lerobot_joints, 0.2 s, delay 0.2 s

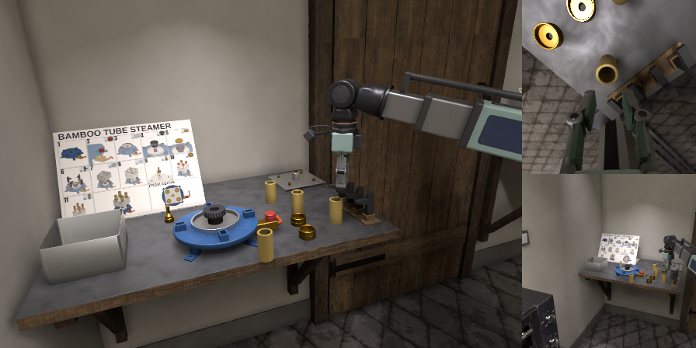R joints 50 102 72 59 0 -102 -10, 425 -441 127, 0 0 -100, -64 -77 0, 34. Torso joints 537. Base. Camera 891 293 430, -29 -90 -31, -95 32 -5
{"j1.pos": 49.7, "j2.pos": 102.5, "j3.pos": 72.1, "j4.pos": 59.4, "j5.pos": 0.1, "j6.pos": -102.2, "j7.pos": -9.8, "grip.pos": 35, "t1.pos": 536.7, "forward.pos": 0.0, "left.pos": 0.0, "turn_left.pos": 0.0}

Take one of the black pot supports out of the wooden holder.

{"j1.pos": 51.3, "j2.pos": 103.3, "j3.pos": 59.6, "j4.pos": 47.0, "j5.pos": 0.0, "j6.pos": -103.3, "j7.pos": 8.6, "grip.pos": 36, "t1.pos": 536.7, "forward.pos": -0.1, "left.pos": 0.0, "turn_left.pos": 0.0}
